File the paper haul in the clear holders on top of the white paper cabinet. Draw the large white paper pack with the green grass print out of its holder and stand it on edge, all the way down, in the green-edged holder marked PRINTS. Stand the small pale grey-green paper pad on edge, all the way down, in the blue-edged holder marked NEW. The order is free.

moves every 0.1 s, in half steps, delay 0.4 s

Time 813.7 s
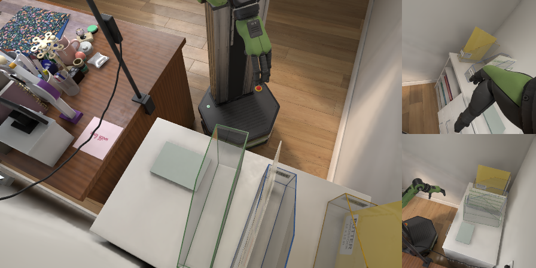C562 R530638376500600500533500406096t515488623i521606624m504606625r487607622e497626457

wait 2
Ri501500500r500489501
Ri502500500m501500500r500458494
Rm502500500r502437467
Rm502500500r503449447
Ri501500500r502477457
Rr501496479
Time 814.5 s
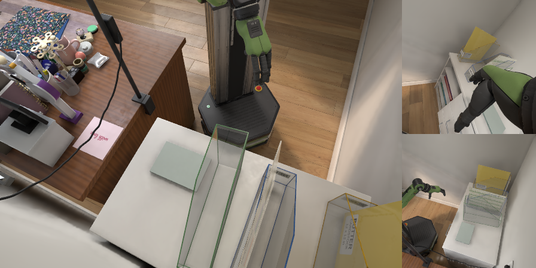C562 R530638376500600500533500406096t515488623i521606624m504606625r487604622e497626457

Rr500499493
Rr500500495
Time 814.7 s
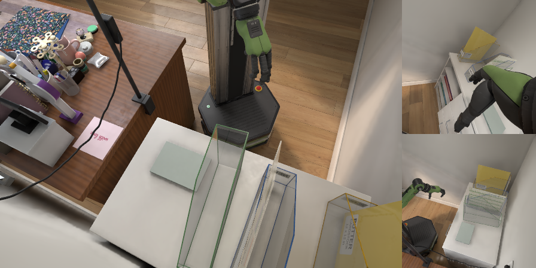C562 R530638376500600500533500406096t515488623i523605624m505606625r488563614e497626457

R500494500
R500480500e500482500
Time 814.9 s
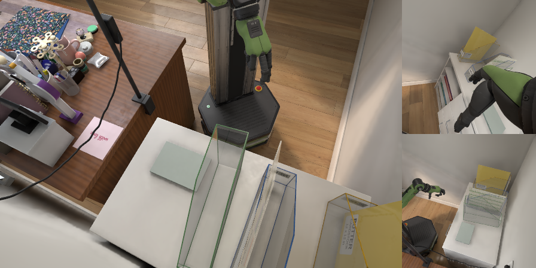C562 R530638376500600500533500406096t515488623i523605624m506606625r490540575e497626457

R500466500r500500499e499464502
R500462500e500456504
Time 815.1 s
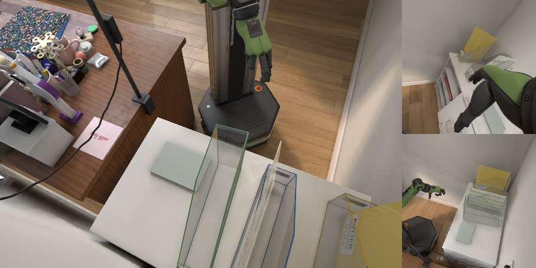C562 R530638376500600500533500406096t515488623i524605624m506606625r490540570e497626457

R502474501e499468502
R500488500
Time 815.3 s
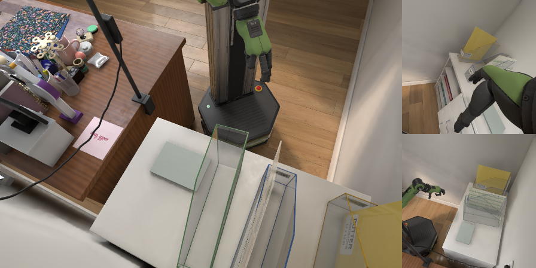C562 R530638376500600500533500406096t515488623i524605624m506606625r490540567e497626457

R500498500
hold
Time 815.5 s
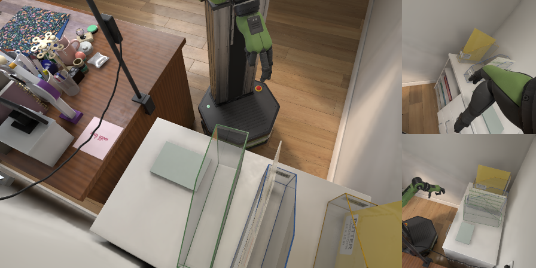C562 R530634376500600500533500406096t515488623i524605624m506606625r490540567e497623457

hold
R507508476498496503500t500502501i500497501m500498500
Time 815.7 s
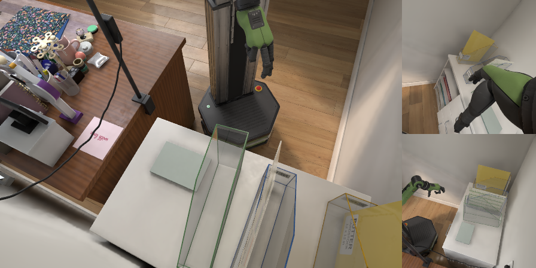C562 R530631376500600500533500406096t515488623i524605624m506606625r490540566e497619457

R512516449493490508500t500510501i500487501m500490500
R518520420488482512500t500511501i500486501m500488500
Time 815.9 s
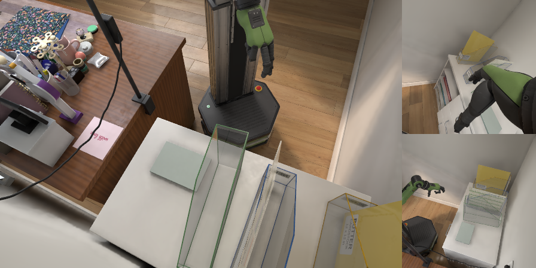C562 R530631376500600500533500406096t515488623i524605624m506606625r490540566e497619457

R521518400483478516500t500513501i500489500m500488500
R522506387477474519500t500512500i500490500m500488500
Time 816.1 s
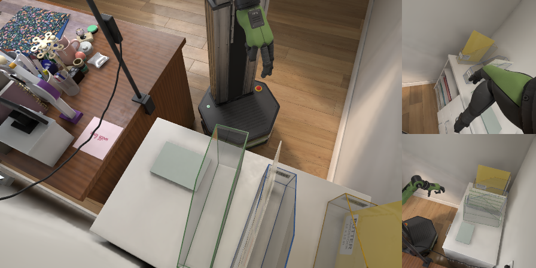C562 R530631376500600500533500406096t515488623i524605624m506606625r490540566e497619457

R519492385470470522500t500512500i500489500m500488500
R516476386465468523500t500512500i500489500m500488500
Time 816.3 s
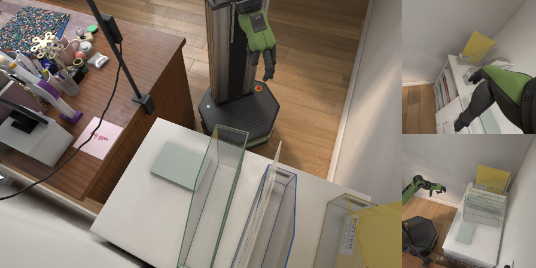C562 R531632372498600498536499407096t515491624i524601626m506603625r490540566e498620453

R512464388461470525500t500512500i500490500m500488500
R505456391458472526500i500495500m500495500
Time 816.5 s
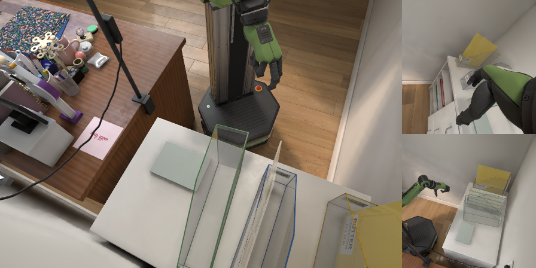C562 R533634362493599493543496410078t515499624i524591626m506594625r490540566e500620446

R499452394456474530500t500502500i500496500m500495500
R489450395455476531500t500502500
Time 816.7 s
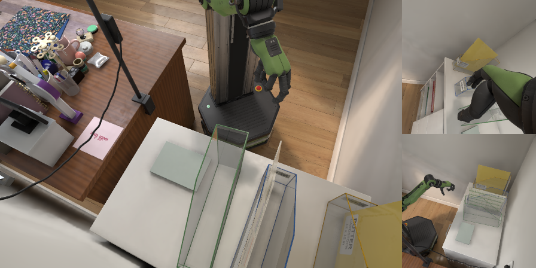C562 R535634352488598485550493414068t515505625i524587626m506589625r490540566e503621438

R481452397455480531500t500505499i500495499m500496499r500500499
R469460397456484534500t500502500i500499500m500499500r501500500
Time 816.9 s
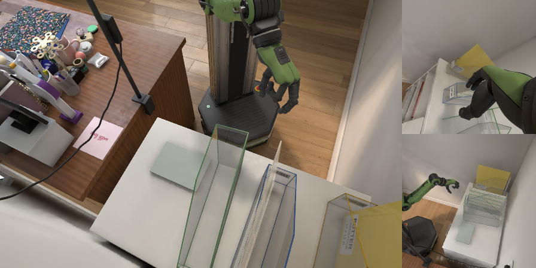C562 R536630337481593468563486423050t515514625i524578626m506580625r490540566e504620430

R462470397457488532500r500500501
R459488402462490531500i500502500r500500501
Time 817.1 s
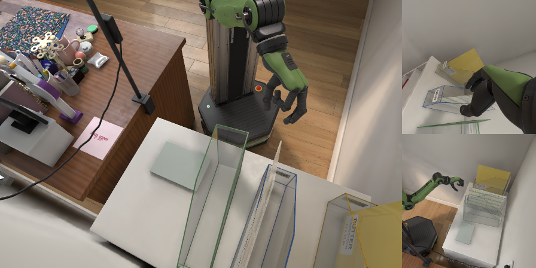C562 R536627329477587456569483430044t515518625i524576626m506577625r490540566e504619424

R460504412468494525500
R469518432477496519500
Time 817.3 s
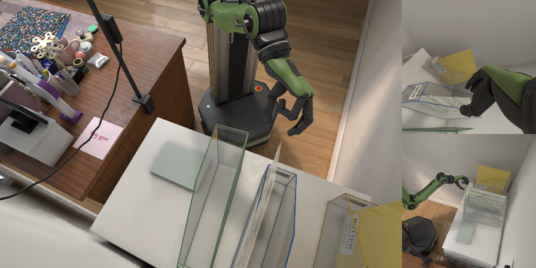C562 R534620314471573438578480440040t515519624i524574626m506575625r490540566e503617418

R478526452486498512500
R490520475493498508500
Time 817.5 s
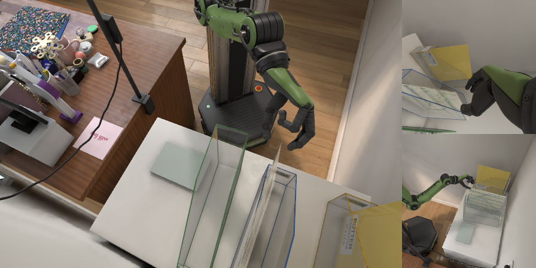C562 R531616303467559427583481447039t515520624i524573626m506574625r490540566e500616413

hold
hold
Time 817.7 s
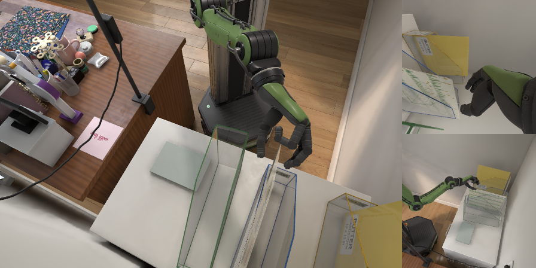C562 R527616294463547420586483451040t515519625i524574625m506574625r490540567e498614409

hold
hold
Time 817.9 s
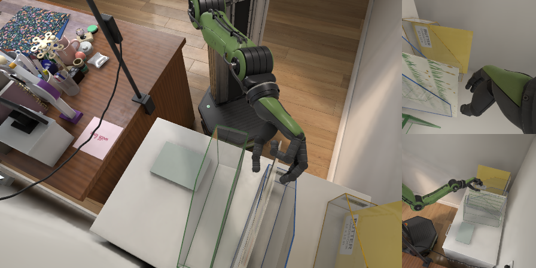C562 R525617289462541417587484453040t515519625i524574625m506574625r490540567e497613406

R496500488497500501500t500505500i500496500m500496500
R491502476495500501500t500506500m500495500
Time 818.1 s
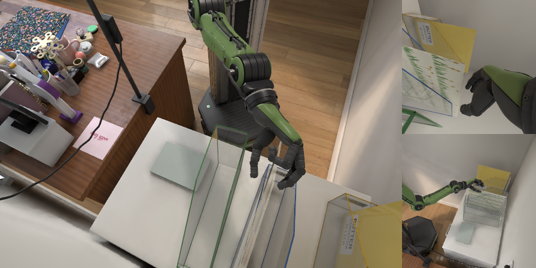C562 R524619287462539416587486454040t515519625i524574625m506574625r490540567e497612406

R489520472495500504500i500496500m500495500
R492542479500500504500t500505500i500496500m500495500
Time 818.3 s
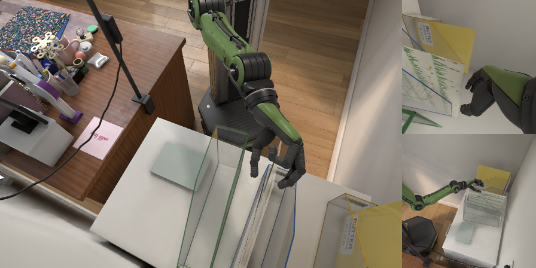C562 R524619287462539416587486454040t515519625i524574625m506574625r490540567e497612406

R497546486502500504500t500505500i500496500m500495500
R502536492i500496500m500495500
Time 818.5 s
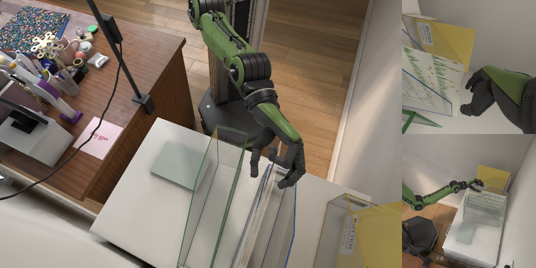C562 R523619286462538416587485454038t515520625i524574625m506574625r490540567e497612405

R502520497502500501500t500505500i500496500m500495500
Rt500504500i500496500m500495500
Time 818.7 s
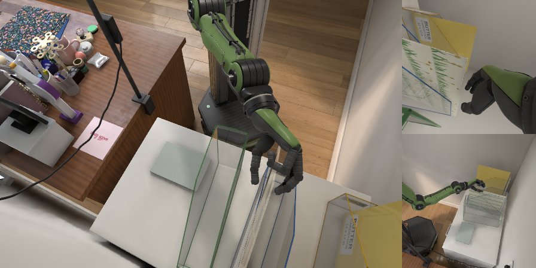C562 R522620283461536415587485454031t515525625i524570625m506570625r490540567e497611403

Rt500504500i500495500m500495500
Rt500505500i500495500m500495500
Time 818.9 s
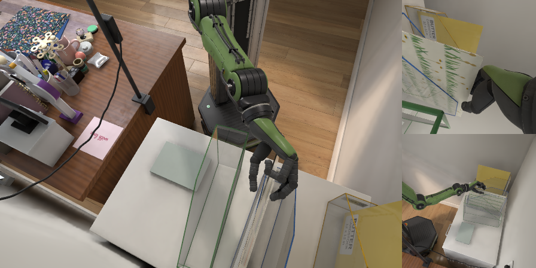C562 R522624282461536415588487454027t515526625i524569625m506568625r490540567e498611402

Rt500505500i500495500m500495500
Rt500505500i500495500m500495500
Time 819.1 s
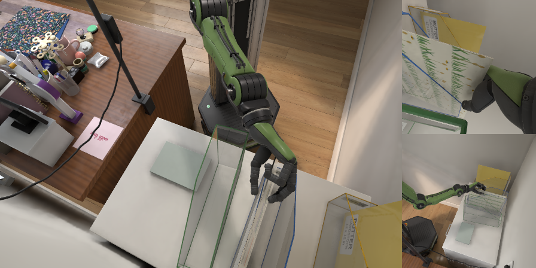C562 R522628281461536416588487454020t515530625i524566625m506564625r490540567e498611402

Rt499505500i500495500m500495500
Rt499505500i500495500m500495500
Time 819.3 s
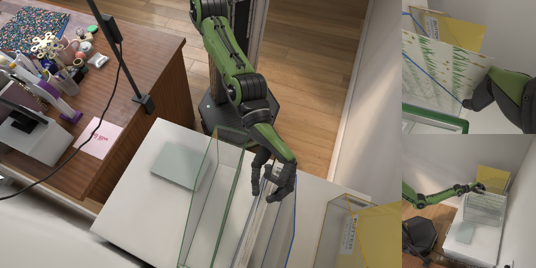C562 R522628281461537416588488454015t515532625i524563625m506561626r490540567e498611402

Rt500505500i500495500m500499500
Rt500503499i500497500m500498499
